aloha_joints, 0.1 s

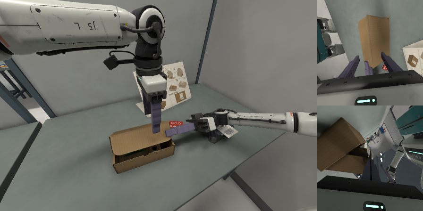R joints 79 69 -107 100 5 63 -77, 399 -137 951, -4 100 0, -74 -3 67, 2. L joints 120 -3 -99 73 -58 90 -12, 419 -79 1020, -1 0 -100, 100 7 -1, 85. Torso joints 293. Base. Camera 154 -26 1277, 77 -23 -59, -28 -96 0
[2.101, -0.051, -1.727, 1.275, -1.007, 1.565, -0.218, 0.66, 1.380, 1.207, -1.867, 1.739, 0.094, 1.092, -1.352, 0.01, 0.293, 0.000, 0.000, 0.000]

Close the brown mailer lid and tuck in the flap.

[2.065, -0.053, -1.750, 1.309, -1.043, 1.515, -0.232, 0.66, 1.425, 1.231, -1.899, 1.770, 0.100, 1.088, -1.103, 0.00, 0.292, 0.000, 0.000, 0.000]
